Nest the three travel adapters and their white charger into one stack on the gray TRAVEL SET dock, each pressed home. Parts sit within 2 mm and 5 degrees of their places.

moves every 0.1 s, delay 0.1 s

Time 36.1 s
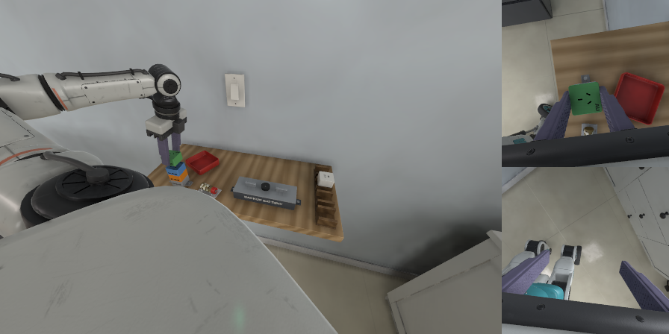C540 R580566216500600500559500419128e579488142 L428591370474596506524500597050e394523310 E555540

L500513500
L500513500
L500514500
L499515500
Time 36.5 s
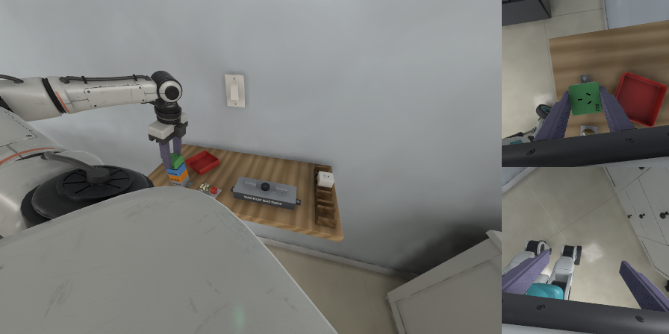C540 R580566217500600500559500419128e579488143 L427595370474596507524499597050e393523311 E555540

L499515500
L499516500
hold
hold
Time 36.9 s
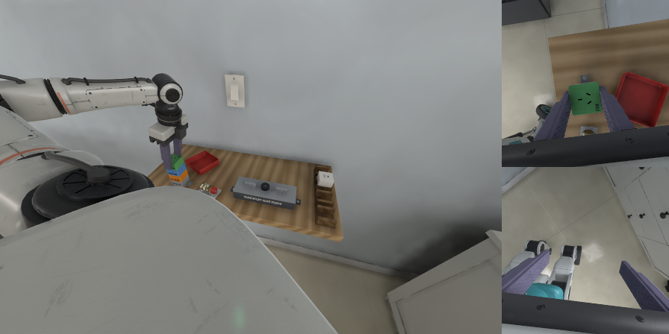C540 R580566217500600500559500419128e579488143 L427596371475596507524499597050e394523312 E555540

hold
L500507500
L500503499
L500500499
L501498499
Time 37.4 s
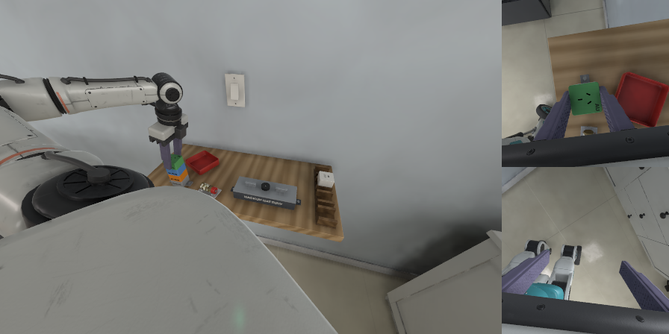C540 R580566216500600500559500419128e579488142 L428596370474596507524500597050e394523311 E555540

hold
hold
hold
L500499500500500500500
hold
hold
hold
L500500500
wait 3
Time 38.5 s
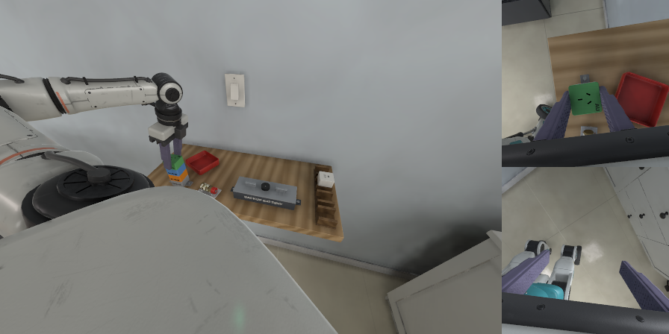C540 R580566216500600500559500419128e579488142 L428596370474596507524500597050e394523311 E555540

L500500500500500500512
hold
hold
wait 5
L500488499
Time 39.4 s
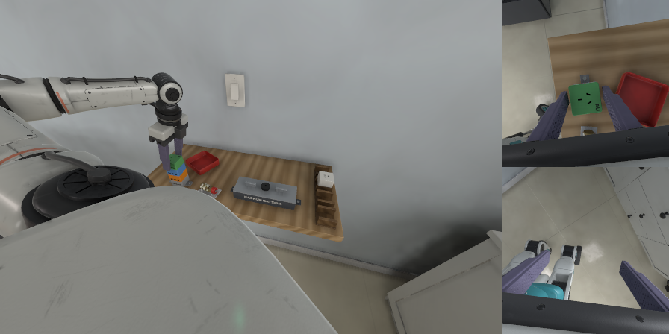C540 R580566216500600500559500419128e579488142 L428596370474596507524500597062e394523311 E555540

L502476499
L511470499500501500500
L523471499499502500500e509496514
L537482498499505500500e514497522
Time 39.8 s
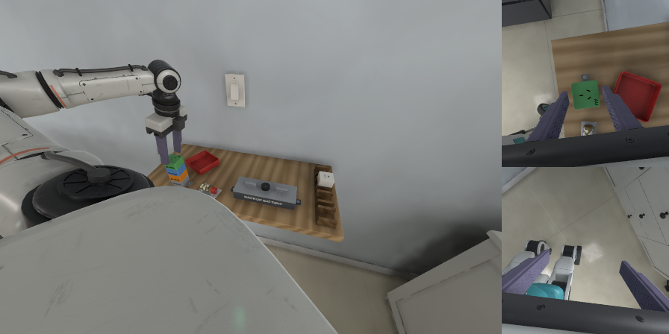C540 R580566217500600500559500419128e579488142 L431585370475597507525499597062e395522313 E555540

L548494498500509500500e518499527
L552501498500514500500e521501529
L552504498500517500500
L553505498500519500500
